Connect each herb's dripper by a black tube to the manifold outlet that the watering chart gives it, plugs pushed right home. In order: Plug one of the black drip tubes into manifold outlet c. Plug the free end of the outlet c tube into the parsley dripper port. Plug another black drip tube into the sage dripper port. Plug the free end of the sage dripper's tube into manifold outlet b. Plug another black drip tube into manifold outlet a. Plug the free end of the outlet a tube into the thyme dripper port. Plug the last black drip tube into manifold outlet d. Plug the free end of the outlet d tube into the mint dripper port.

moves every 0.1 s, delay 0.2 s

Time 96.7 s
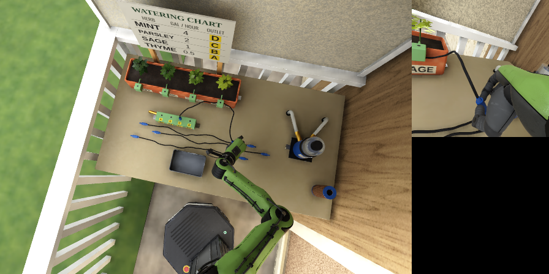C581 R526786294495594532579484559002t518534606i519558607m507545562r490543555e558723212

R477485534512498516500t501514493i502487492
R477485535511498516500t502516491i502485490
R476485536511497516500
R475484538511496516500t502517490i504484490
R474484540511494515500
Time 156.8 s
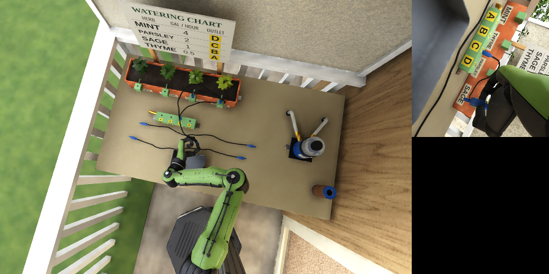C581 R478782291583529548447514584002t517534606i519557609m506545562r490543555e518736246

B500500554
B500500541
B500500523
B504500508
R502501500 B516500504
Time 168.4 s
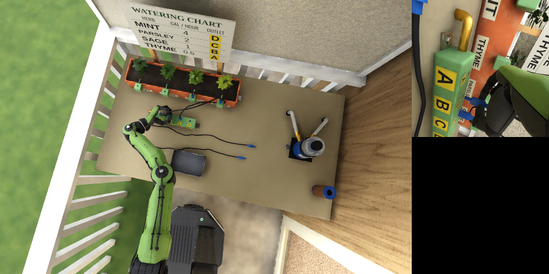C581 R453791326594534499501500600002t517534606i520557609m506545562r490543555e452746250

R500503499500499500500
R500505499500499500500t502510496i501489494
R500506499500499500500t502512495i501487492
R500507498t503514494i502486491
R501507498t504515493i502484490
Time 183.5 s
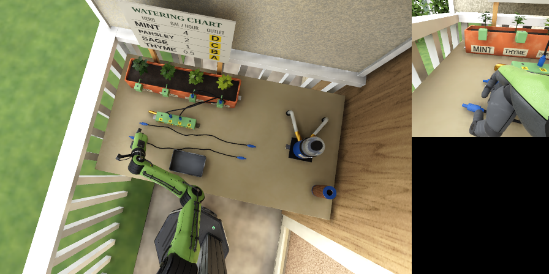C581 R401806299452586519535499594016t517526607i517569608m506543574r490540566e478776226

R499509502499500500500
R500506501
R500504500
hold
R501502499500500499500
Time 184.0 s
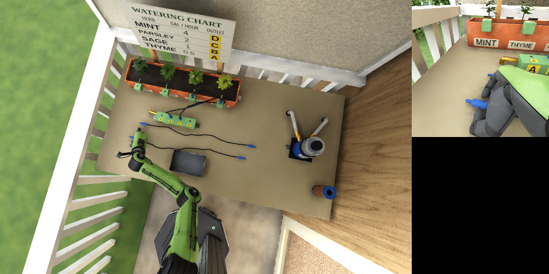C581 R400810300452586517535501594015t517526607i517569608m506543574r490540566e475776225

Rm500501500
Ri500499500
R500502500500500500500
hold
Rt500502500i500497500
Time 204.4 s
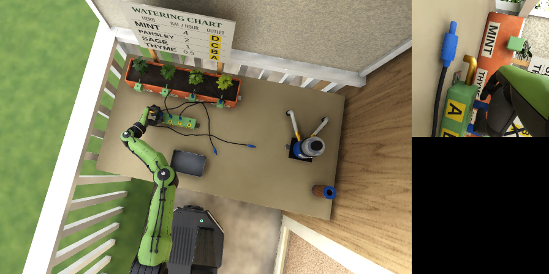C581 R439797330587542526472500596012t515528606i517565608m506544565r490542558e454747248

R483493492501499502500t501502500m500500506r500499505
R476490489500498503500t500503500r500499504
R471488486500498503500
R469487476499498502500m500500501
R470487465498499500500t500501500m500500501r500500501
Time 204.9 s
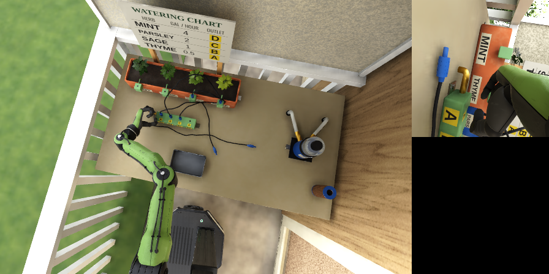C581 R429792326584546528470498595012t517528607i517565608m506544573r490540565e453747248

R475484461497501499500
R481479464497502497500
R491474480499503496500
R500473496502503496500
R503482503
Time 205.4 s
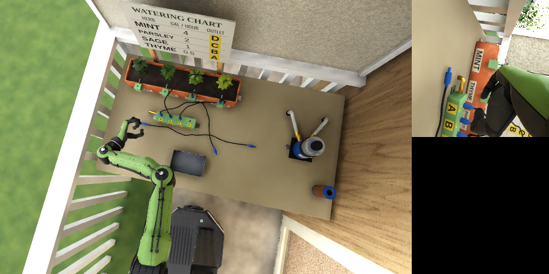C581 R417783309585545526470501595011t517529607i517565608m506544574r490540566e451746248

R502493502
hold
hold
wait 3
R501500500
hold
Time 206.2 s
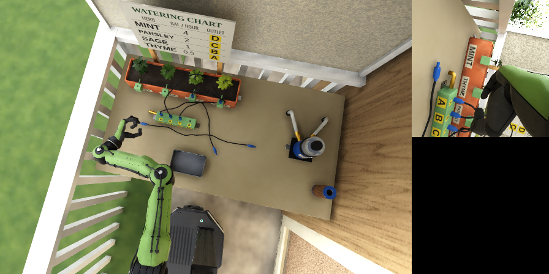C581 R418778310587542525472500596011t517529607i517565608m506544574r490540566e451744249

hold
R500500500
hold
R500499499
R500494499e500494500
R500487500e500487500
R500480500e500481500
R500476499e500478500
R500471499e500475501
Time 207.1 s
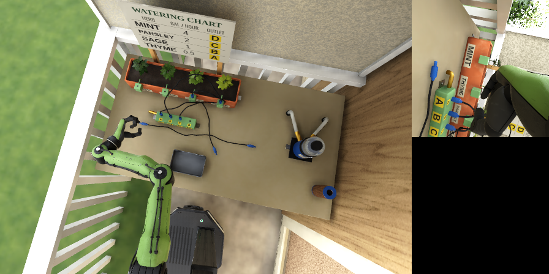C581 R418774310587543525472500596011t517529607i517565608m506544574r490540566e451739249

R501473500e500475501
R501475500e500476500
R501475499e500477500
R501476499e500477500
R501476500e500477500
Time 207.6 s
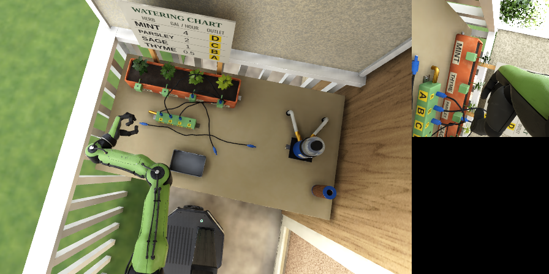C581 R418760310587542525472500596011t517529607i517565608m506544574r490540566e451726249

R501477500e500477500
R501477500e500477500
R501477499e500477500
R501476499e500477500
R500478499e500478500
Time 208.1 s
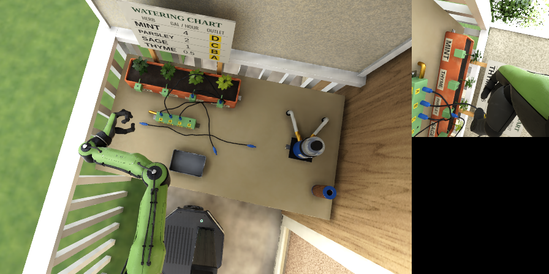C581 R418748310587542525472500596011t517529607i517565608m506544574r490540566e451714249

R500483500e501480499
R501490500e501488500
hold
hold
R499499500
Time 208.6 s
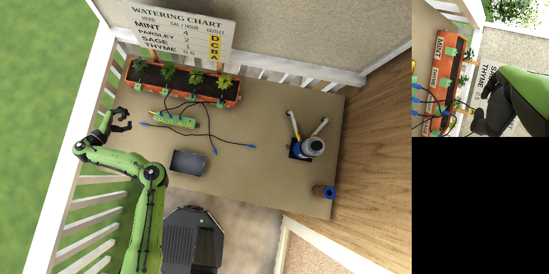C581 R418739310587543525472500596011t517529607i517565608m506544574r490540566e451706249

hold
hold
B501500499
B503500493
B508500482
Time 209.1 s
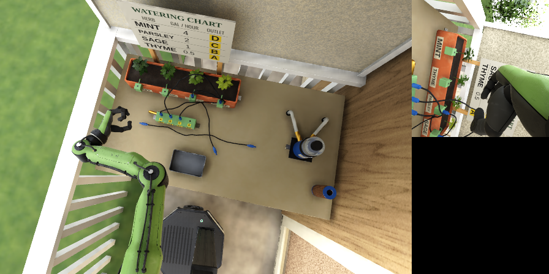C581 R418739310587543525472500596011t517529607i517565608m506544574r490540566e451706249

B513500469
R500500500 B518499458
B522499448
R501500500500501500500 B526499440
R501500500 B529498433
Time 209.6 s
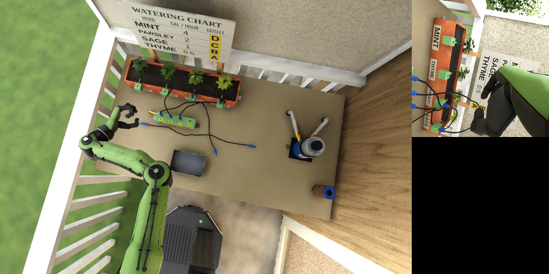C581 R431739315589542516482500598011t517529607i517565608m506544574r490540566e459706251

B532498426
B533498422
B534497420
R501500500 B535497418
B535497421
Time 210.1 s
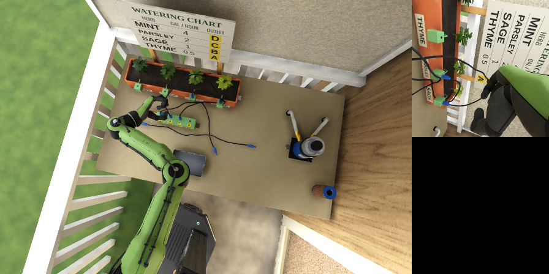C581 R465739320590542492509500600011t517529607i517565608m506544574r490540566e476706251

B533497425
B531498429
B529498435
B526498441
R499499500 B522499450
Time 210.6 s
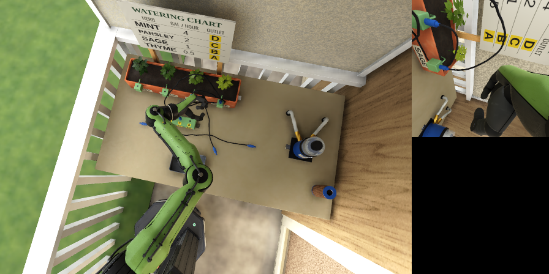C581 R502740315584542467536500593011t517529607i517565608m506544574r490540566e492706246

B517499462
B512499472
B507499482
R499499499500499500500
hold
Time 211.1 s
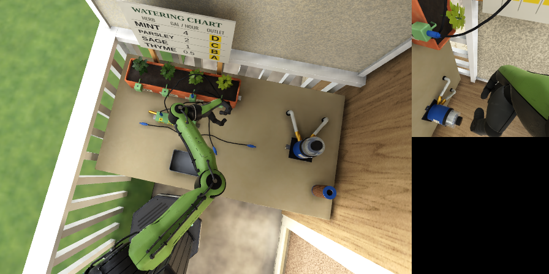C581 R521739309578543455550500587011t517529607i517565608m506544574r490540566e500706243

hold
hold
hold
R498503498504501500500t500496500i500503500
R497507496510501500500
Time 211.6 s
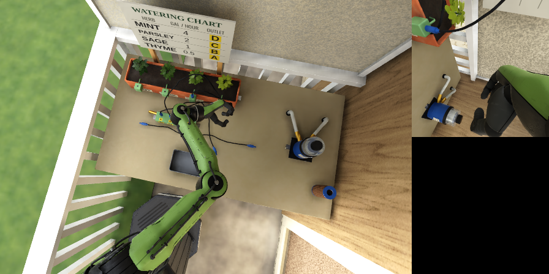C581 R521739309579542455550500587011t517529607i517565608m506544574r490540566e500706243

R495511494514502500500
R495514492517503501500t500499500
R495517490518503502500
R495519488518503502500
R498521485518504502500
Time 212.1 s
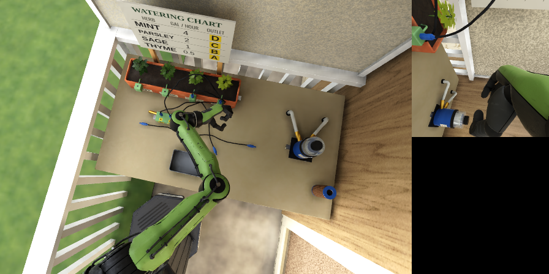C581 R519746306576554464553479582016t517525606i517568608m506544574r490540566e503706239

R503522483517506502500
R507527478515508502500
R508532474513509503500
R498537473509508506500
R486539476506507510500
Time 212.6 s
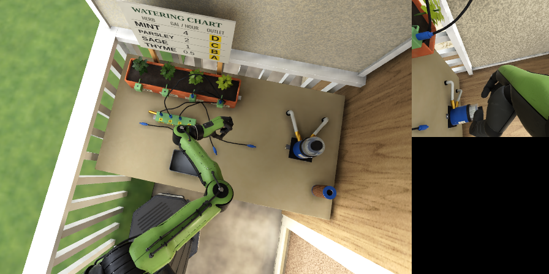C581 R521760296570566474563460567016t517525606i517568608m506544574r490540566e506709232

R474539483504506513500
R469537489501506514500
R473537491497508512500
R481537491492511510500
R488535491488511508500
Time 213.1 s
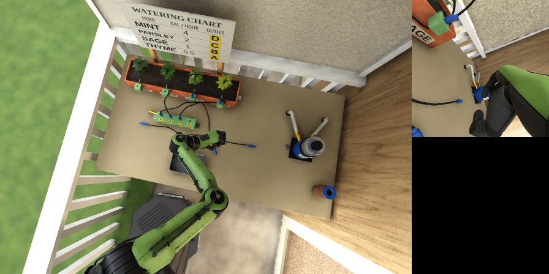C581 R509781286551580469578471556016t517525606i517568608m506544574r490541566e499724227

R494530492487510506500
R497522494488508504500
R497515495490506504500
R497509497493503503500
R498505498496502502500
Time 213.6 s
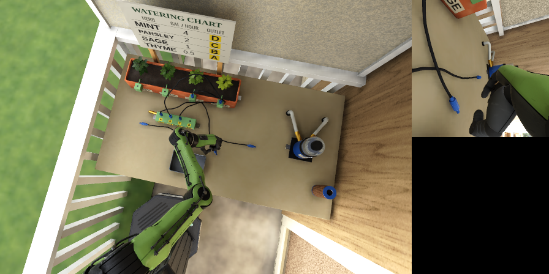C581 R505795282536575444589491545016t517525606i517568608m506544574r490541566e485733231

R499502499
hold
R500500500500500500500
hold
R501501500
R503506501500501501500
R504512502500503502500
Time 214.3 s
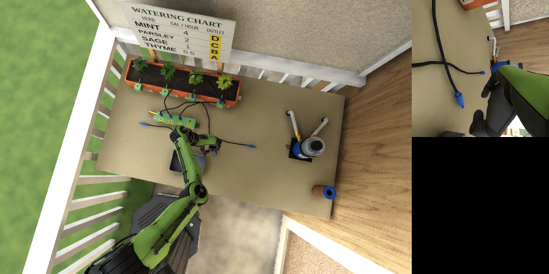C581 R504796281534573441590494544016t517525606i517568608m506544574r490541566e483734232

R504519502501503503500
R505523502502503503500
R504521501502502503500
R502516501502502503500
R500511501
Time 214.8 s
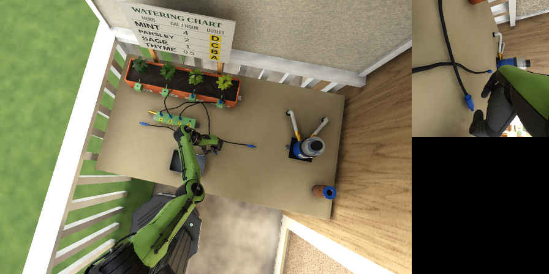C581 R506805282527575440592498539016t517525606i517568608m506544574r490541566e478735235

R500508500501501501500
R500505500501501501500
R500503500
hold
hold
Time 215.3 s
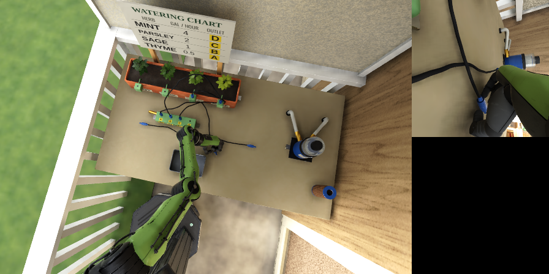C581 R506809282524577441593500537016t517525606i517568607m506544574r490541566e476735236

Rt501505500i501495500
hold
hold
Ri500496500
Ri500496500
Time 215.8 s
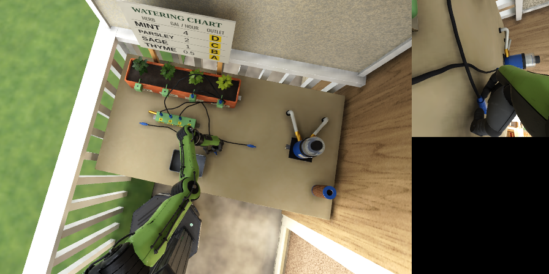C581 R507809282524577441593500537010t517530606i518565607m506544574r490541566e476735236

R499502500t500501500i500496500
Rt500503501i500496501
Ri500496501
R499502499t501504500i501496500
Ri501495500
Rt501503500i501495500
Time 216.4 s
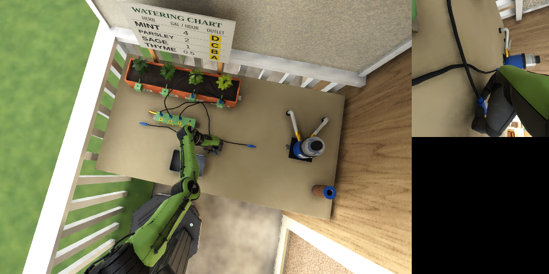C581 R507809282524578441593500537005t517532607i518561608m506544574r490541566e476735236

Rt501501499i501497499
Rt501508495i501492495m500500497r500500497
Rt502514491i503486491
Rt502515492i503486492m500500497r500500497
Rt502516492i503485492m500500497r500500497
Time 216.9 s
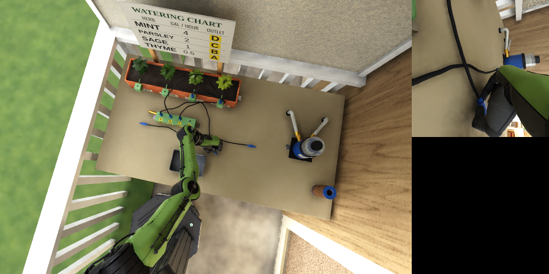C581 R506810282524578441593500537002t517534606i518559607m507544573r490541565e476735236

Rm500500497r500500497
Rm500500497
Rm500500497r500500497
R500500499500500500500
R500498500503500498500m500500497r500501497
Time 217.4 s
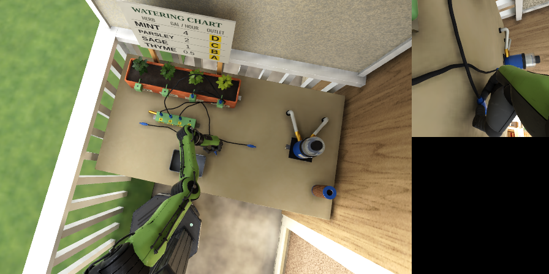C581 R506809282524578441593500537002t517535606i519559607m507544568r490541560e476735236

R500493500506500496500
R501487499509500494500t502514492i502486492m500500497r500501498
R501482498512500493500t502509495i502490495r500501498
R499477498515500493500t501506496i500493496m500501498
R496474498517500493500t502507497i499493496r499501499
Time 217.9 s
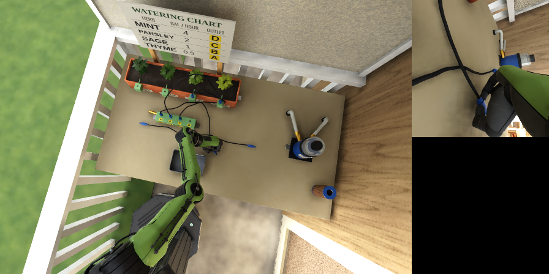C581 R507806283528582450593490536001t517535606i521558608m507544564r490542557e482735231

R493473499517499494500t502509496i500491495
R490473499517498496500t502511494i502490494
R487474500518497498500t502513493i502488493
R484474502518496500500t501514492i501487492
R480476503518496502500t502515492i499486491
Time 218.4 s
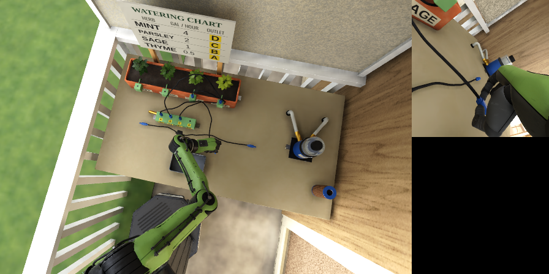C581 R504793283538590478590470532002t518534606i521558608m507545563r489543555e496730223

R477477503517496504500
R475478503516495506500t505516492i499484490
R472479504516495508500t504514493i502486491
R471481504515495509500t503513494i502487493
R470482504514495510500t502508496i502492495m500500499r500501500
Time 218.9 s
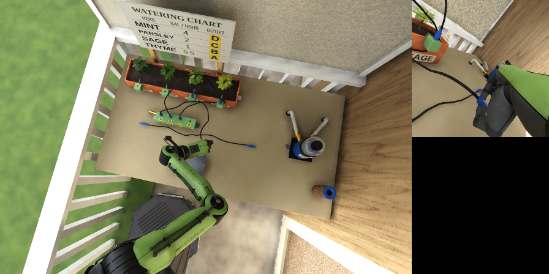C581 R492780286532594511590467529001t517535606i519557608m507545563r489543555e503723221

R469483505513495512500t501507497i500492496
R467485506513495513500i498492496
R467486508512494513500i500492496
R467487509510493513500
R467489510509492514500
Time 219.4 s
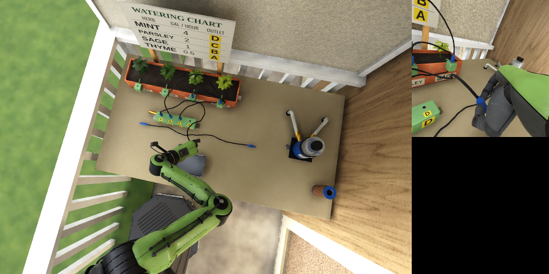C581 R475771289509593537593478530002t518534606i518558608m507545562r489544555e506719222

R467490512509492514500
R468491514508491514500
R468492515507489513500
R469493517507488512500t501510496i502491495m500500501
R471495519506487511500t501512495i502489494
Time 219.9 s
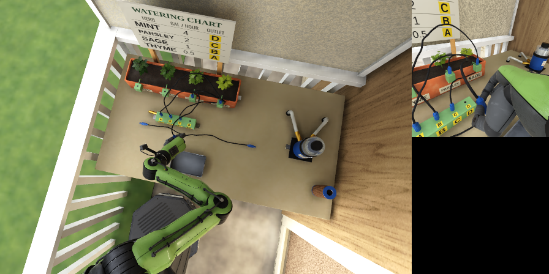C581 R457765296481584550591496542002t518534606i518558608m507545562r489544555e505719223

R473497521506486510500t502513493i503488492
R475498523506485508500t502515492i503486491
R478499524506484506500t502516491i504485490
R481500524506484505500t501517491i503484490
R485501524507484504500
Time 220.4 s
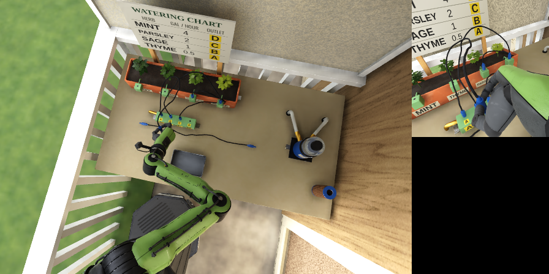C581 R441762307454573550577505564002t519535606i518557608m507545563r489544555e503720225

R489501521506485502500
R493501517506488501500
R496500512504492501500
R498500506502496500500t502514492i502485491
Rt501510495i501489494m500500499
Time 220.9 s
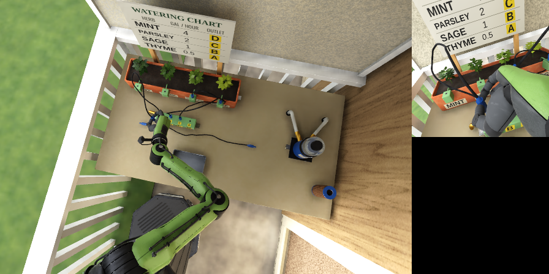C581 R434763317438566543558501581001t518535606i520558608m507545563r489544555e502720226

Rt501507497i501492496
hold
Ri501492495
Rm500500501
R499500500
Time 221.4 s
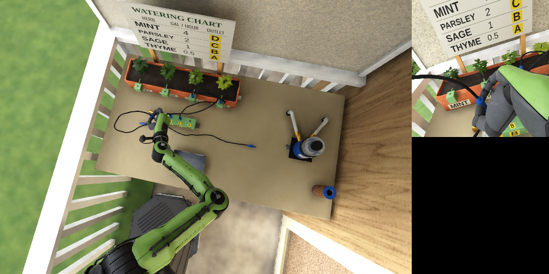C581 R433763318438565543557500582002t518535607i520558608m507545562r489544555e502720227

hold
hold
hold
hold
hold
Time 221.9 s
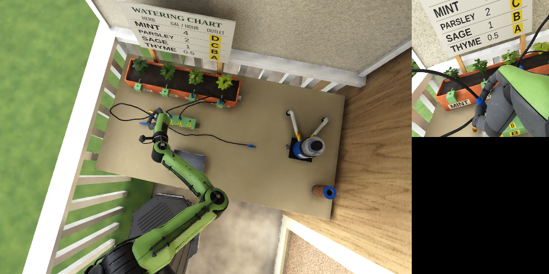C581 R433763318438565543557500582002t518534607i519558608m507545563r489544555e502721226

hold
hold
hold
hold
hold
